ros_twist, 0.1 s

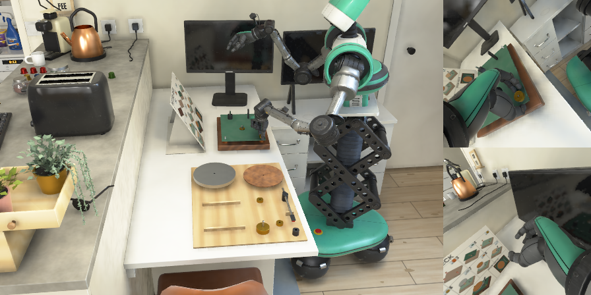R 605 -199 381, 59 50 -64, 65 -76 1, 20, tips 14 23 124, 15 71 126, 7 44 74, -10 40 66, -22 39 59. L 391 139 70, 1 -1 -100, -23 97 -1, 36, tips 14 -21 124, 24 -72 125, 6 -72 125, -10 -40 64, -21 -39 57. Base. Camera 184 1952 1034, 19 -85 -49, -98 -21 -2

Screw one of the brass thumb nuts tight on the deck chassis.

right_twist: {linear: {x: 0.000, y: 0.000, z: 0.000}, angular: {x: 0.00, y: 0.00, z: 0.00}}
right_gripper: {position: 0.020}
right_thumb: {thumb_x: 0.000, thumb_y: 0.000, thumb_z: 0.000}
right_index: {index_x: 0.000, index_y: 0.000, index_z: 0.000}
right_middle: {middle_x: 0.000, middle_y: 0.000, middle_z: 0.000}
right_ring: {ring_x: 0.000, ring_y: 0.000, ring_z: 0.000}
right_little: {little_x: 0.000, little_y: 0.000, little_z: 0.000}
left_twist: {linear: {x: -0.005, y: 0.005, z: -0.004}, angular: {x: 0.01, y: 0.02, z: 1.67}}
left_gripper: {position: 0.036}
left_thumb: {thumb_x: 0.000, thumb_y: 0.000, thumb_z: 0.000}
left_index: {index_x: 0.000, index_y: 0.000, index_z: 0.000}
left_middle: {middle_x: 0.000, middle_y: 0.000, middle_z: 0.000}
left_ring: {ring_x: 0.000, ring_y: 0.000, ring_z: 0.000}
left_little: {little_x: 0.000, little_y: 0.000, little_z: 0.000}
cmd_vel: {linear: {x: 0.000, y: 0.000}, angular: {z: 0.00}}
